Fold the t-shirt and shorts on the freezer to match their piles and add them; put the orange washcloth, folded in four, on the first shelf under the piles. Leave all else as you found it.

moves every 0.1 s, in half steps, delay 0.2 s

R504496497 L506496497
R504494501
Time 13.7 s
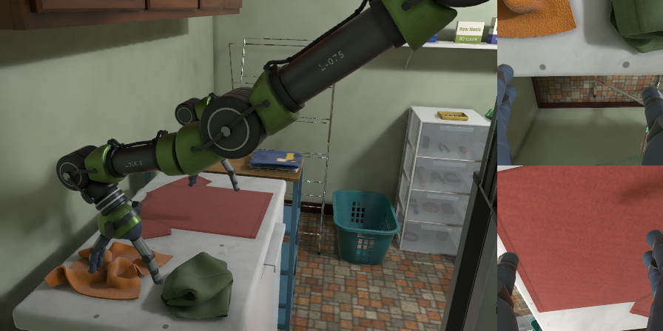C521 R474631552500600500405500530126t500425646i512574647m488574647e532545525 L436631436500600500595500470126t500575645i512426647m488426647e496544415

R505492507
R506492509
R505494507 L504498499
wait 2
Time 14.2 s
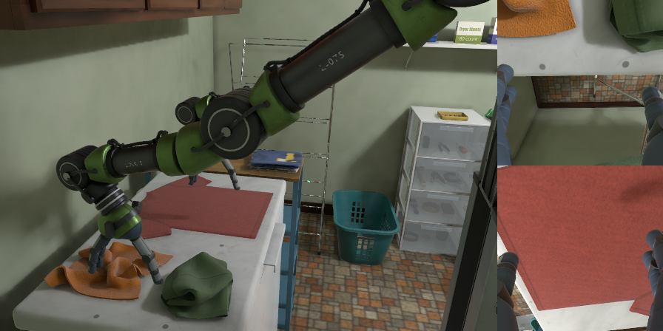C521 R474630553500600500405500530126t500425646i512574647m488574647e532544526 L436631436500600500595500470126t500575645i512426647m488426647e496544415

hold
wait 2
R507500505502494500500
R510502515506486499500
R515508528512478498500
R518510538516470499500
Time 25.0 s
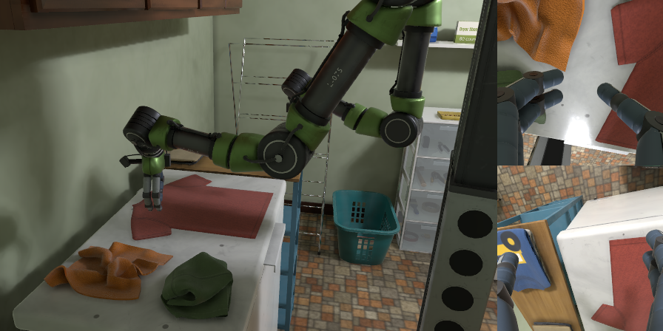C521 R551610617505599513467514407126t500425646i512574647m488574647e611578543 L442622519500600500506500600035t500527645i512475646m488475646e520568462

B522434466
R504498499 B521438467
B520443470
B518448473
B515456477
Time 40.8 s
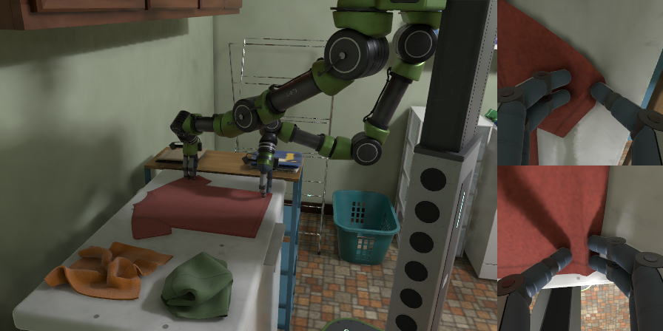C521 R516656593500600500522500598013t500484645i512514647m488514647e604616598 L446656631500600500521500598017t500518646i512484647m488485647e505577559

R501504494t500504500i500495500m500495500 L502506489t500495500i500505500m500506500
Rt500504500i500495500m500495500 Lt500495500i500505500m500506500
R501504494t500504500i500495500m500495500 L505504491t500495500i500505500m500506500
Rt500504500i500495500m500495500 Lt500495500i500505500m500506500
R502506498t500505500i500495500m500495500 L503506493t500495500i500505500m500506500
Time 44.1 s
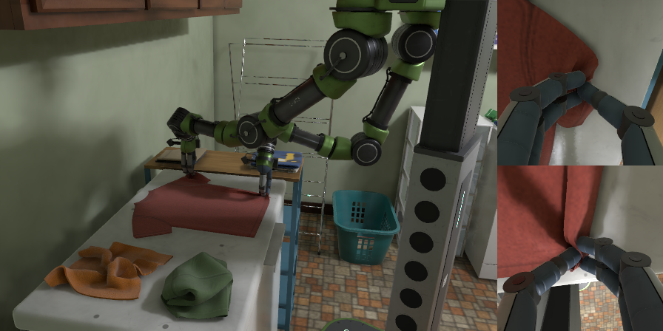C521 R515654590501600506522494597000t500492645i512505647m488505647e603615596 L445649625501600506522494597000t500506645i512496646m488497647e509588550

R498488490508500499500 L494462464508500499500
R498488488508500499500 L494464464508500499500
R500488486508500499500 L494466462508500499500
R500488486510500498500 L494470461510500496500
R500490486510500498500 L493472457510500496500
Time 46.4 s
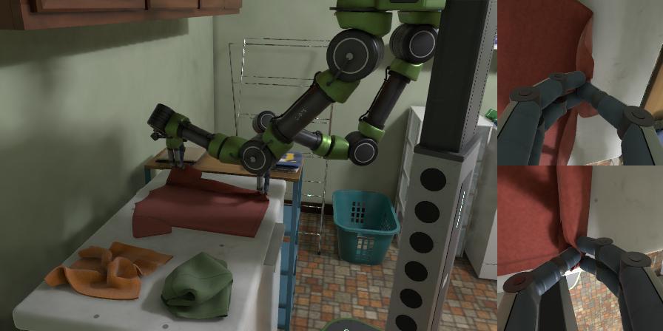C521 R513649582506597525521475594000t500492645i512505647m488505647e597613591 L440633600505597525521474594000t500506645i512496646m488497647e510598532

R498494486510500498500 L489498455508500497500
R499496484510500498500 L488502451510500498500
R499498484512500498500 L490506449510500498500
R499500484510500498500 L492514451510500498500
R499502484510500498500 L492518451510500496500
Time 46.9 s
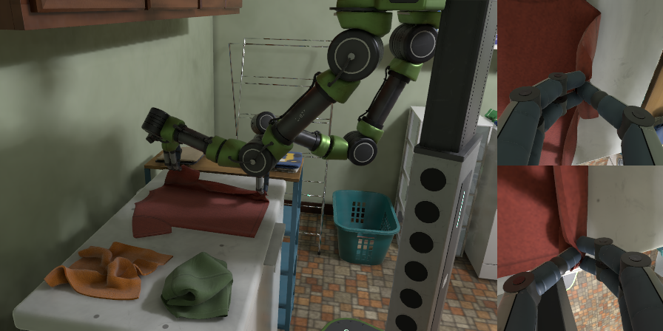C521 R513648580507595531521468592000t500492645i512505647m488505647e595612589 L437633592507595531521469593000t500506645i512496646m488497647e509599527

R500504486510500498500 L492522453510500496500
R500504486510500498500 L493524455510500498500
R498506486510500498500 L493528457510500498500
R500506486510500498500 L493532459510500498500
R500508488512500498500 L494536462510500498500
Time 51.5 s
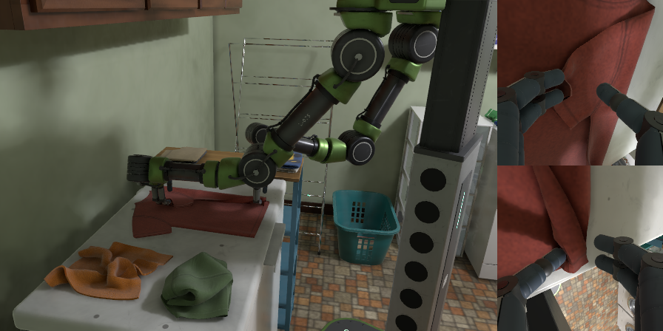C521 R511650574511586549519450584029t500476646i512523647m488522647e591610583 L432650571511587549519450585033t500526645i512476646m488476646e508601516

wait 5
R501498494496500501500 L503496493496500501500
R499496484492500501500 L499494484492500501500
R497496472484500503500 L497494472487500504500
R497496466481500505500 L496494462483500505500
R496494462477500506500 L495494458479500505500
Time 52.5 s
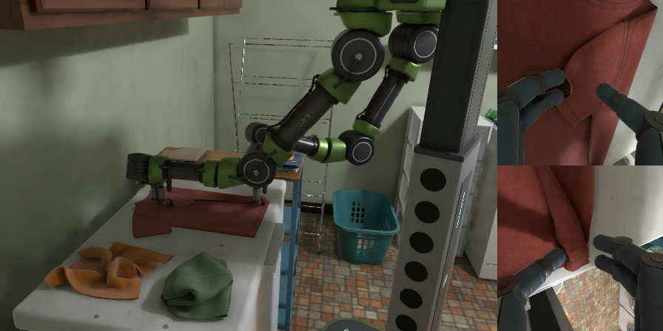C521 R511650571510588546519453586029t500476646i512522647m488522646e590610583 L432649569511589545519454586032t500525645i512476646m488476646e508601515

R496492462477500506500 L495490458477500506500
R497482468481500505500 L497480466475500506500
R498472476484500503500 L499468472475500506500
R499464482486500502500 L500458476475500506500
R497462484488500502500 L502456477475500506500
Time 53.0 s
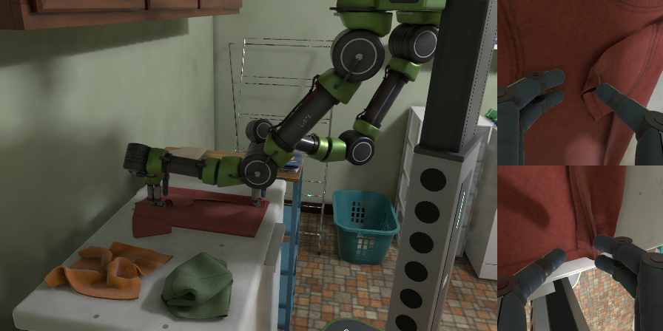C521 R509647563507595531521469593029t500476646i512522647m488522646e591610583 L430646560506596527521472594032t500525645i512476646m488476646e509601515

R499462484488500504500 L500456478475500506500
R499464484488500504500 L503456479476500504500
R499464482487500504500 L500456478476500504500
R497464484488500502500 L503458479477500506500
R498468486490500502500 L501464482479500505500
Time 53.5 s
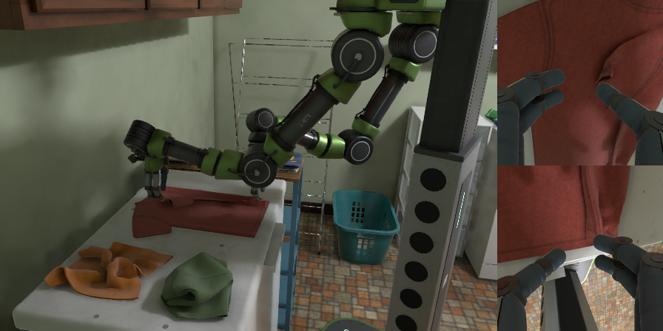C521 R508640559505597523521477595029t500476646i512522647m488522646e589609584 L430638555503599511522488597032t500525645i512476646m488476646e509601517

R500476490492500501500 L502472488485500505500
R503486493 L501482492490500502500
hold
R502496500
hold
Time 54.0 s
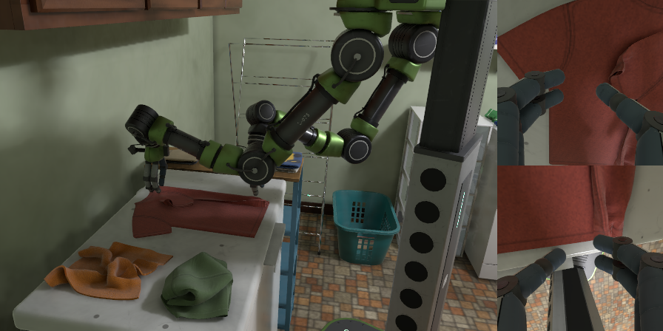C521 R508635557504598517522482596029t500476646i512522647m488522646e588609584 L430633552500600500522500598032t500525645i512476646m488476646e508600518

hold
R489502510498500500500 L517502493500498500500t500497500i500503500m500503500
R475506522494500501500 L532506487500494500500t500494498m500504499
R455510538490502504500 L555514475500488500500t500498500i500502500m500503500
R441514548488502504500 L570520466500484502500t500494498i500504499m500505499
R432514554487500504500 L579524461500482500500t500486496i500511497m500511497
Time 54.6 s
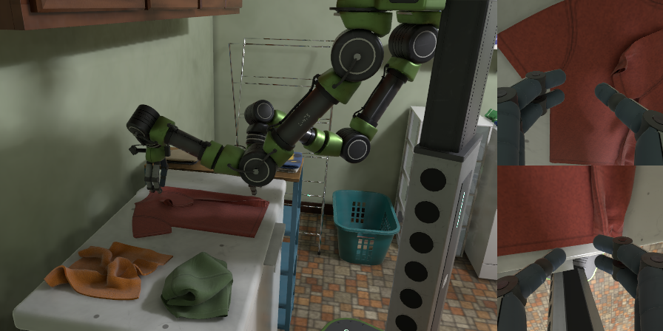C521 R504636560504599515522485596029t500476646i512522647m488522646e586607585 L434634550500600500519500598026t500521644i512479646m488479646e512603517

R428514556487500504500 L581524461500482500500t500498500i500502500m500501500
R428516556485500505500 L581524461500482500500t500505502i500497501m500497501
R430516556487500504500 L579524461500482500500i500494502m500494502
R441512548488500504500 L570520466500484500500
R455508536490500504500 L555514475500488500500
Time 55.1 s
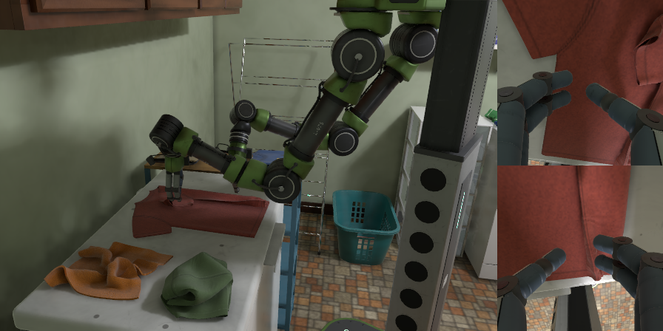C521 R488640572502600504522496597029t500476646i512522647m488522646e576602591 L451639541499600500505500600023t500520645i512480646m488481646e531613511

R475504520 L532508487500492500500
R489502510 L515502493
hold
hold
hold
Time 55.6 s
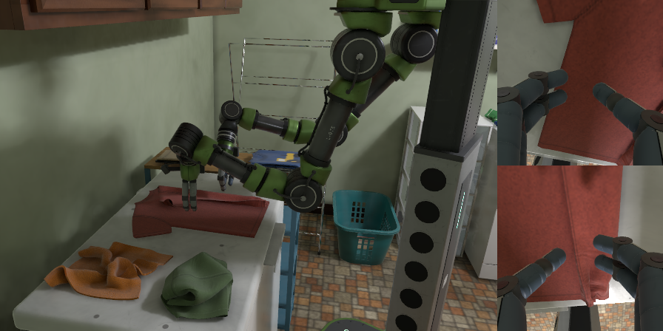C521 R481642576500600500522500597029t500476646i512522647m488522646e571598594 L458642538499600501499499600025t500522645i512479646m488479646e538616510

hold
R504498501 L503498504
R505498503 B500501502
R505498505500502500500 L503498508498502500500 B500501503
R505498507 L503498508 B500500504
R506498509 L502498512500504500500 B500499504
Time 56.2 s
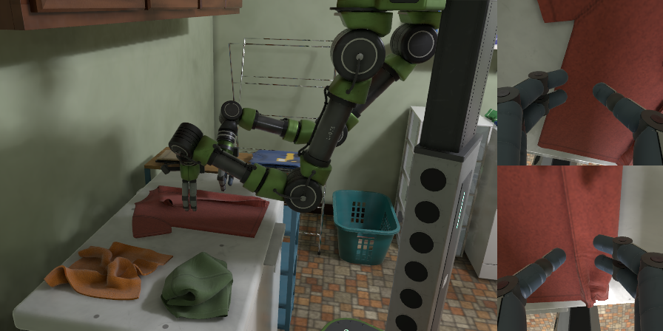C521 R481642576500600500522500598029t500476646i512522647m488522646e571598594 L457642538500600500499500600025t500522645i512479646m488479646e538616509

R506498513500502502500 L503498516 B500500506
R509498517500504502500 L503498520500504500500 B500500507
R507498517 L503498520 B500500508
R507498519500504500500 L503498520500504500500 B500500509
R509498521500504500500 L504498524500504500500 B500500510
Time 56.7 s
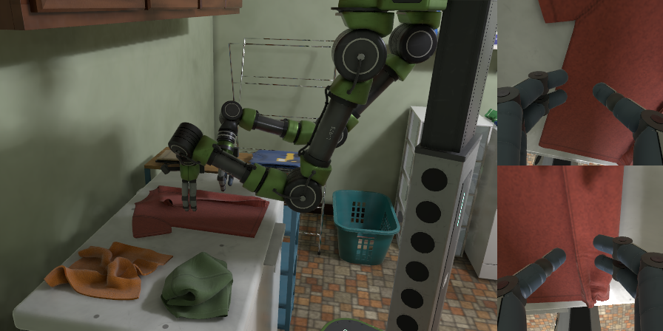C521 R481641576500600500522500598029t500476646i512522647m488522646e571599594 L457641538500600500499500600025t500522645i512479646m488479646e538616509

R510500523500506500500 L503498528500506500500 B500500511
R512500524500506500500 L503498532500506500500 B500500512
R511498529500506500500 L503498534500506500500 B500500513
R511498531500506500500 L504498536500506500500 B500499514
R511498533500508500500 L502498538500506502500 B500499515
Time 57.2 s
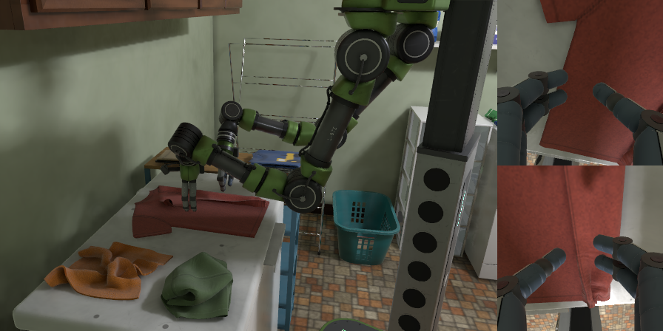C521 R481642575500600500522500598029t500476646i512522647m488522646e571601594 L457642537500600500499500600026t500522645i512479646m488479646e538615508

R514498534500508500500 L502498540500508502500 B500500516
R514498536500508500500 L503498542500508500500 B500500517
R514498536500508500500 L503498542500508500500 B501500518
R514498538500508500500 L503498546502508500500 B501500518
R517500540500508500500 L504498548502510500500 B500500519
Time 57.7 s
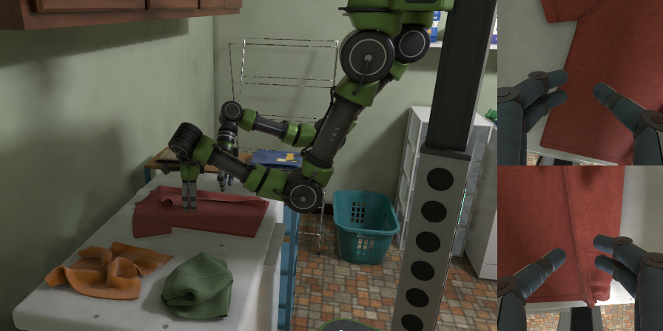C521 R481641575500600500522500598029t500476646i512522647m488522646e570603595 L457642537500600499499501600026t500522645i512479646m488479646e538615506

R517500544500510500500 L504498550500510500500 B500499520
R517498542500510500500 L504498552500510500500 B500499521
R516496546500510500500 L505496554500510502500 B500500521
R516500546500510500500 L503498556500510500500 B500500521
R518500548500510500500 L503498556500510500500 B500500522
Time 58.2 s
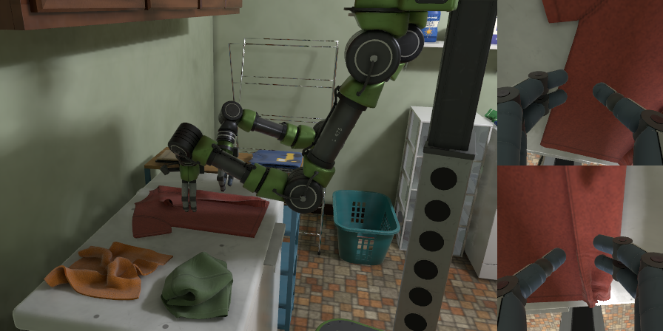C521 R481641575500600499522500598029t500476646i512522647m488522646e569605595 L457641537500600500499500600026t500522645i512479646m488479646e538613504

R518498550500512500500 L503498558500510500500 B500499523
R519498552500512500500 L504498560500512502500 B500499524
R520498551500512500500 L506498560500512502500 B501499524
R519498552500510500500 L504498562500512500500 B500500525
R519500552500512500500 L502498564502510500500 B500500525
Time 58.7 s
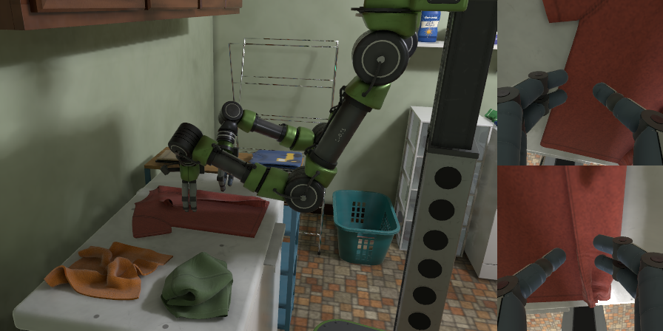C521 R481641575500600499522501598029t500476646i512522647m488522646e569608596 L458641537499600499499501600026t500522645i512479646m488479646e539612502

R519498552502512500500 L502498562502512500500 B500500525
R519498554502512500500 L504498564502512500500 B501500525
R519498556500512500500 L505498566500512500500 B500500526
R519500556500512500500 L503498566500512500500 B500499526
R521498555500512500500 L505498566500512500500 B500499526
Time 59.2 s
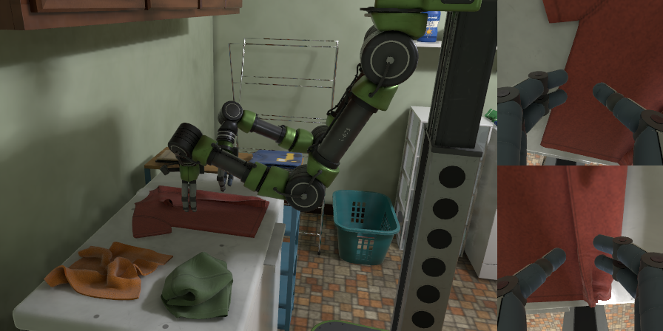C521 R481642575500600499522500598029t500476646i512522647m488522646e568610596 L457642537500600500498500600026t500522645i512479646m488479646e539610501

R521498555500512500500 L505496566500512502500 B501499526
R519500558500512500500 L505498566500512502500 B500500527
R519500556500512500500 L503500566500512500500 B500500527
R521500555502512500500 L503500566500514500500 B500500526
R521498555502512500500 L503498566500512500500 B501499526
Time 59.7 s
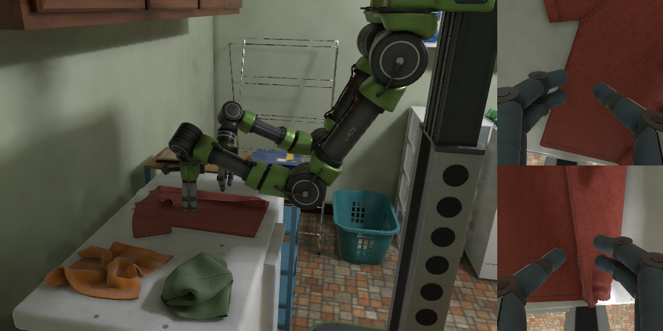C521 R481642575500600499521501598029t500476646i512522647m488522646e567612596 L458642536500600500498500600026t500522645i512479646m488479646e540608499

R519498556500514500500 L503498566502512500500 B500499526
R519498556500512500500 L503498566502512500500 B500500526
R519498556500512500500 L505498566500514500500 B500500526
R519498554500512500500 L504498564500512502500 B500500526
R519500552500512500500 L502498562500512502500 B500499526
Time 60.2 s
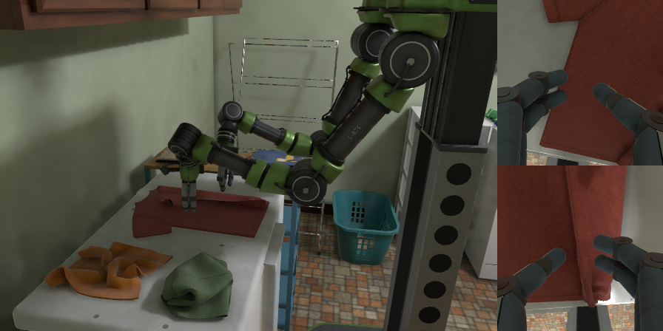C521 R481641575500600499521500598029t500476646i512522647m488522646e567614595 L458642537500600500499500600026t500522645i512479646m488479646e540605498

R519498552500512500500 L504498562502512500500 B500499525
R519500552502512500500 L504498562500512500500 B501499525
R517500552502512500500 L504498562500512500500 B501500524
R517498552502512500500 L504500560500510500500 B500500524
R518498548500510500500 L501498559502510500500 B500500523
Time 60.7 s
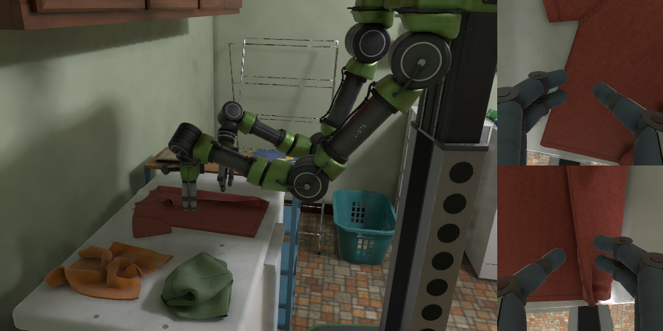C521 R481642575500600500522500598029t500476646i512522647m488522646e566616594 L457642537500600499498501600026t500522645i512479646m488479646e540602498

R520498547500510500500 L503498556502510502500 B500500523
R518498546500510500500 L505496556500512502500 B500500522
R516500546500510500500 L503498554500512500500 B500499522
R515498544500510500500 L502498552500510500500 B500499521
R515500542500510500500 L502500550500510500500 B500500520
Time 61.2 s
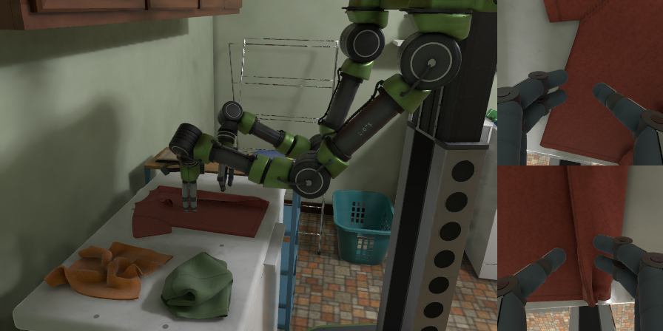C521 R481641575500600499521501598029t500476646i512522647m488522646e566617593 L458641537500600500499500600026t500522645i512479646m488479646e541599498

R515498540502510500500 L502498548500508500500 B500500519
R516498538502510500500 L503496546500508500500 B501500519
R514498536502508500500 L503498544500508500500 B501499518
R512498537500508502500 L503498542500508502500 B500500517
R512498535500508502500 L502500540502508502500 B500500516
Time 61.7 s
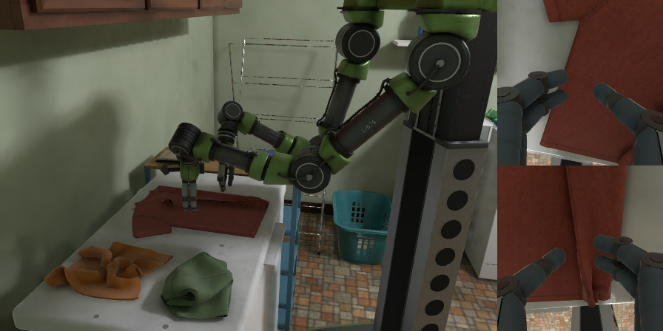C521 R481641575500600500522500598029t500476646i512522647m488522646e565618592 L457641537500600499498501600026t500522645i512479646m488479646e541596498

R513498532500508500500 L504498538502508500500 B500500516
R513498528500506500500 L504498536502508500500 B500499515
R510500527500506500500 L501498534500506500500 B500499514
R510500527500506500500 L503498532500506500500 B500500512
R510498525500506500500 L503498528500506500500 B500500512
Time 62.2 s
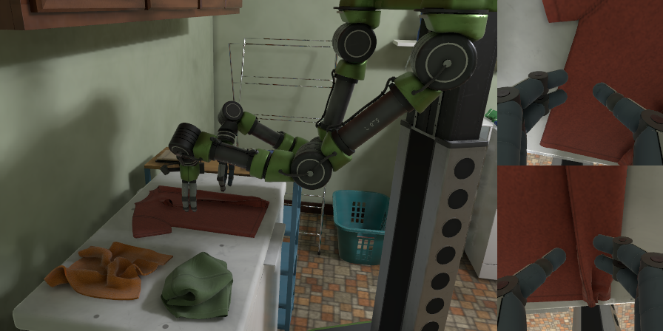C521 R481641575500600499521501598029t500476646i512522647m488522646e565618591 L457642537500600500499500600026t500522645i512479646m488479646e542593498

R509498521500506500500 L504498526500506500500 B500500511
R509498519 L504498522 B500500510
R507498517502504500500 L501498520500504502500 B500500508
R507498515502504500500 L503498518 B500500507
R506498513 L503498516500504500500 B500500507
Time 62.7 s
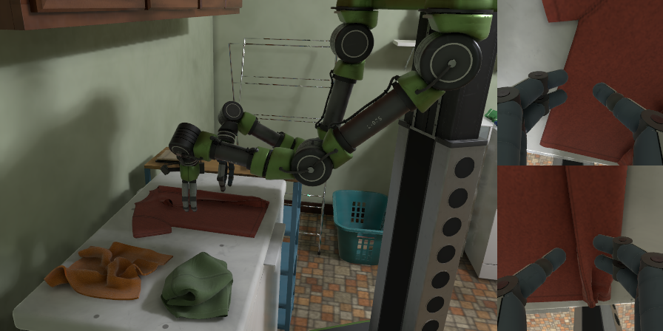C521 R481641575500600500522500598029t500476646i512522647m488522646e565619590 L457642537500600500499500600026t500522645i512479646m488479646e542591498

R506500511500502500500 L502498514 B500500506
R506498509500502500500 L502498510500502500500 B500500504
R505498505 L503498508 B500500503
R505498503 L503498506
hold
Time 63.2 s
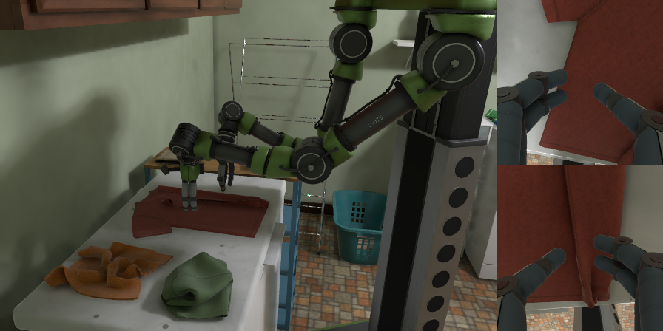C521 R481642576500600500522500598029t500476646i512522647m488522646e565619589 L457642537500600500499500600026t500522645i512479646m488479646e542590499

hold
R502498500
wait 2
R487498492 L515500493500504500500
R467498483 L529500489500506500500
R441498471 L550502482500512500500
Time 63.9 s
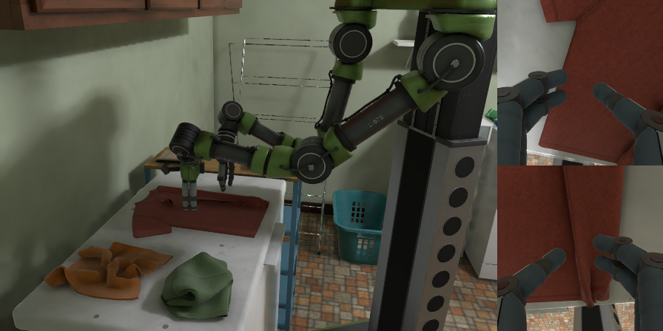C521 R481642576500600500522500598029t500476646i512522647m488522646e565619589 L458641537500600500499500600026t500522645i512479646m488479646e542591499

R421498464 L563504476500514500500
R410498460 L572506472500518500500
R406498458 L574506470500518500500
R406496458500502502500 L574506472500518500500
R406496458 L574506472500518498500
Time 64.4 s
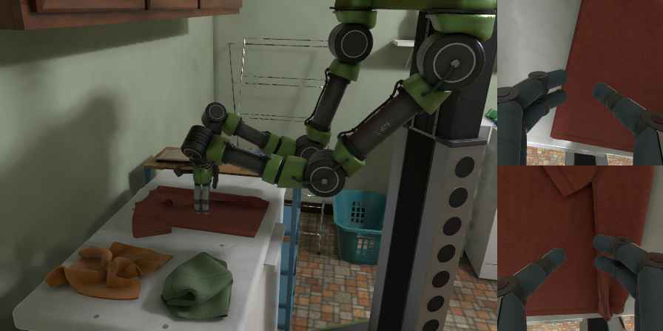C521 R464642568501600500522500598029t500476646i512522647m488522646e549615588 L470643533499600500510500600026t500522645i512479646m488479646e552600495

R408498456 L575506474500518498500
R411500454 L571506474500516498500
R422504442 L562506482500512498500
R434508428 L549506490
R442510416 L542508497
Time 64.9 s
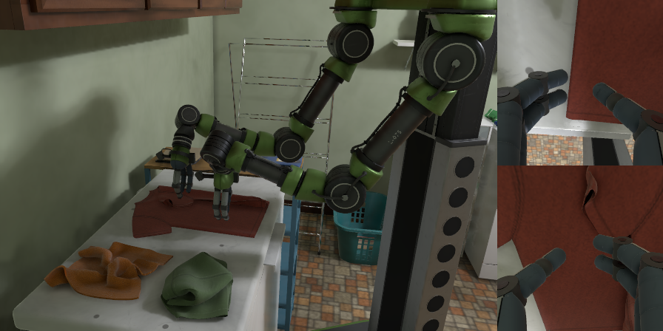C521 R444642558501600500523500597029t500476646i512522647m488522646e531607584 L486644527500600500522500598026t500522645i512479646m488479646e564608492

R443512414 L540508500
R443512414 L541508501
R443512414 L539508502
R443512414 L538508500
R446512418 L538508500
